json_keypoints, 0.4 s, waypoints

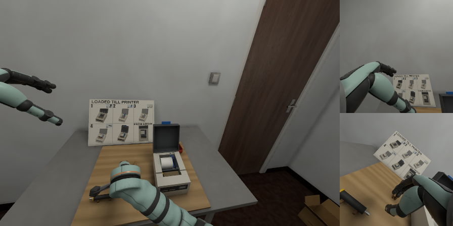R 537 -116 909, 25 6 -97, 90 -37 21, 28, tips 13 19 104, 17 59 105, 4 61 105. L 476 9 1265, 37 -70 -61, -91 -13 -40, 81, tips 13 10 103, 18 -89 104, 3 -89 105. Base. Camera 163 -51 1367, 74 -53 -41, -54 -84 9
{"right": {"points": [507.3, -122.8, 1025.0, 515.7, -106.9, 904.0, 558.8, -124.7, 914.0], "thumb": [12.9, 19.3, 104.3], "index": [17.4, 58.7, 105.0], "middle": [3.5, 60.5, 105.1]}, "left": {"points": [432.3, 92.4, 1339.1, 430.7, 2.1, 1245.4, 522.1, 14.9, 1285.5], "thumb": [12.7, 10.2, 103.3], "index": [17.8, -89.0, 104.3], "middle": [3.4, -89.5, 105.3]}, "base": [0.0, 0.0, 0.000]}

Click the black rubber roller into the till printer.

{"right": {"points": [505.0, -25.0, 1012.0, 513.5, -28.1, 889.7, 558.4, -45.5, 903.5], "thumb": [12.9, 17.7, 104.7], "index": [17.4, 60.1, 105.5], "middle": [3.5, 61.0, 105.6]}, "left": {"points": [432.1, 93.5, 1339.2, 430.5, 3.2, 1245.5, 521.8, 16.0, 1285.6]}, "base": [-0.1, -0.1, 0.000]}
